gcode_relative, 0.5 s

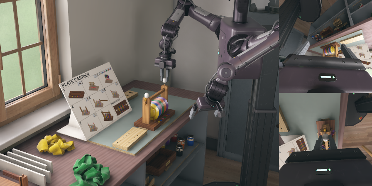R 414 -152 227, 1 -1 -100, -88 48 -1, 21. L 259 366 239, 15 -55 -82, 96 27 0, 110. Base. Camera 522 1985 973, 2 -93 -36, -100 -2 0

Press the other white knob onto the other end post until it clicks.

T1 G91 G1 X0.4 Y-0.6 Z-4.0 A0.0 B0.0 C0.0 S12.7
